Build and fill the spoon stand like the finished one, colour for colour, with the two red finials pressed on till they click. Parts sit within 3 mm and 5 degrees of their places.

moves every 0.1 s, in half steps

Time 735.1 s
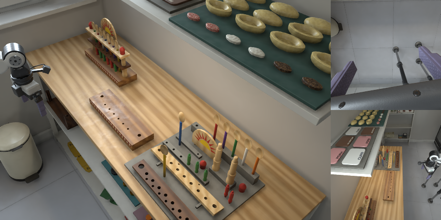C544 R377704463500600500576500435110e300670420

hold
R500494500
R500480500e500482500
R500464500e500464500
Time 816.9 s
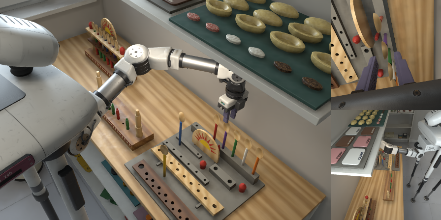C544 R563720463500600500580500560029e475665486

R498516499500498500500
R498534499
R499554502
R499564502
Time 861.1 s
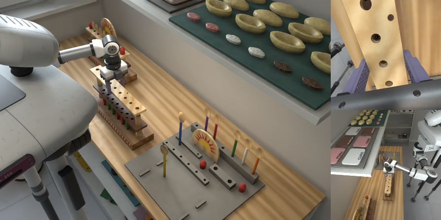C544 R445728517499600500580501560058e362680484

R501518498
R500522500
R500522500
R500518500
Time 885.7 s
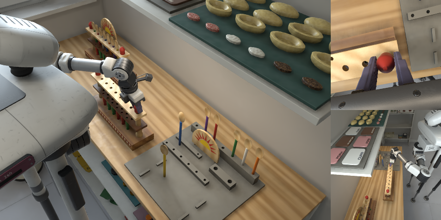C544 R472727484517598513561500420029e373678492

R500514500
R500514500
hold
hold
R500504500
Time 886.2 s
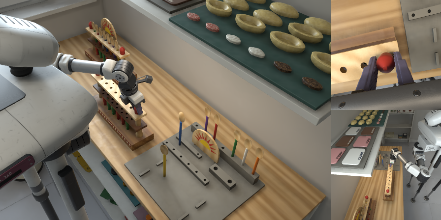C544 R472728484517598513561500420029e373679492

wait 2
R500508500
R500514500
R502518501
R502522501
R502526501
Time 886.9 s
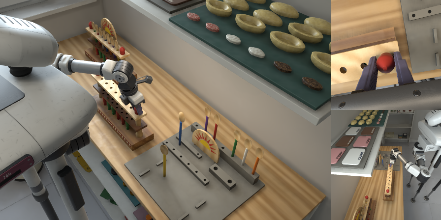C544 R472729484517598513561500420029e373679492

R502526501
hold
hold
R502510501
R502504501
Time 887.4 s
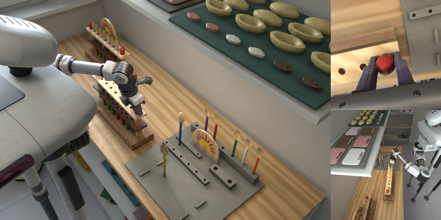C544 R472730484517598513561500420029e373680492

R502498501
R500492500
R500492500
hold
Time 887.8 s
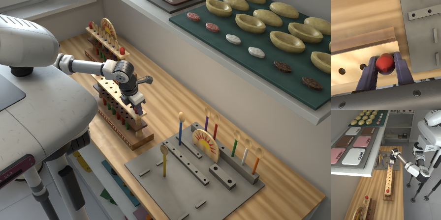C544 R472729484517598512561500420029e373679492

hold
hold
R500500500
R500504500
R500504500
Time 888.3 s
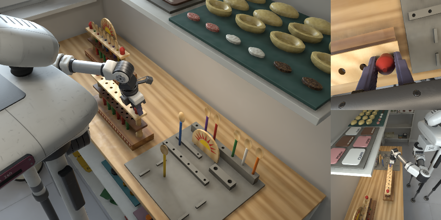C544 R472730484517598513561500420029e373679492

R500502500500500500513
hold
hold
R500500500
hold
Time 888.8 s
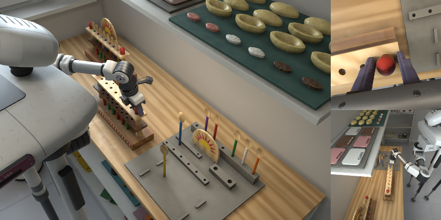C544 R472730484517598513561500420042e373679493

hold
R500498500
R500482500
R500460500
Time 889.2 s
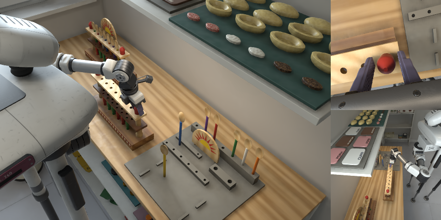C544 R472727484517598513561500420042e373679492

R500442500
R503434499500498500500
R518438493498494499500
R540446485496486500488
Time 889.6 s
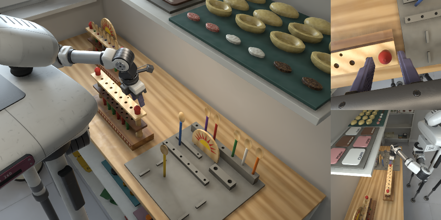C544 R474714483517598512563499422042e375672492

R572466475494476499500
R597484469492466499500
R610496464491458500500e632454533
R613502463489450500500e644480531
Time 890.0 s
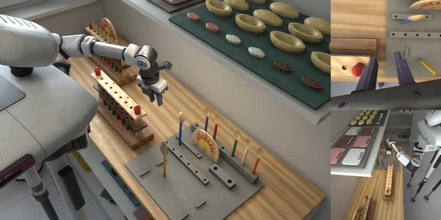C544 R495711477513599511581495442030e397661499

R614506461489446500500e646500526
R614508461489442500500e646512517
R614508461488440501500e638502500
R614510461488438501500
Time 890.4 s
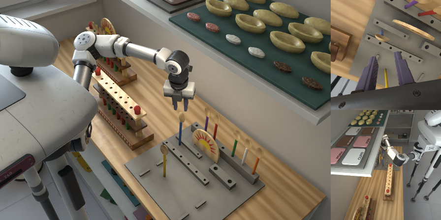C544 R519712469508599507598493481030e428661503

R614508461491438500500e629508481
R614510461491438500500e626524478
R613512463490440502500
R612512465492444503500
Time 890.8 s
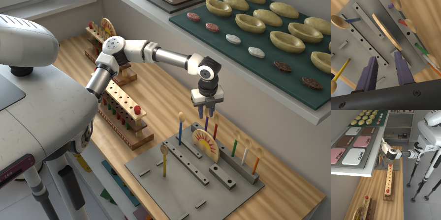C544 R543714461504600503597495525030e454663497

R611510462494448504500
R609512463497452503500
R597516469497462501500
R583518476497472501500
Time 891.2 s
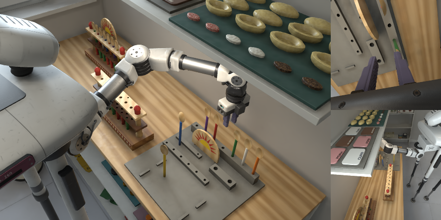C544 R564717454501600501585499553030e476665485

R560518483497482501500
R542516488500488500500
R521510496
hold
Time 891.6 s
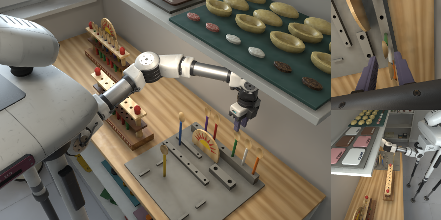C544 R572719452500600500580500560030e485667478

hold
hold
R500518500498498499500
R500536500498496499500
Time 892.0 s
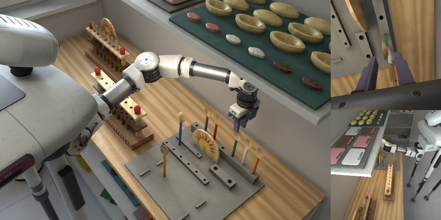C544 R572722452501600500580500560030e485668479

R499556502
R499564502
R500560500
R500548500
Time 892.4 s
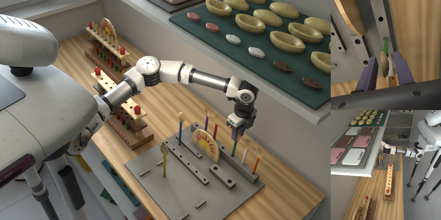C544 R572734452501600500579500561030e485674480

R500530500
R500516500
R500506500
hold
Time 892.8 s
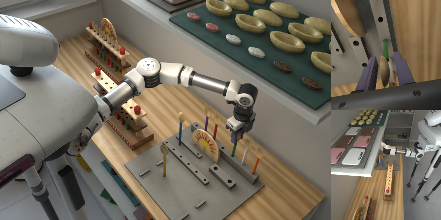C544 R571737452501600500579500561030e485676481

hold
R500500500500500500471
hold
hold
hold
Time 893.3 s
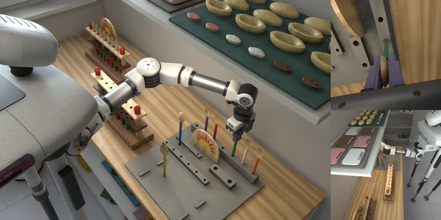C544 R571737452501600500579500561010e485676481

hold
hold
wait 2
R502480501
R502460501
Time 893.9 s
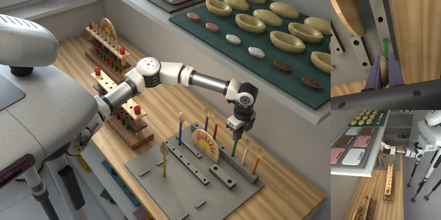C544 R572734452501600500579500561010e485675481

R500446500
R498442499
R500440500
R500440500
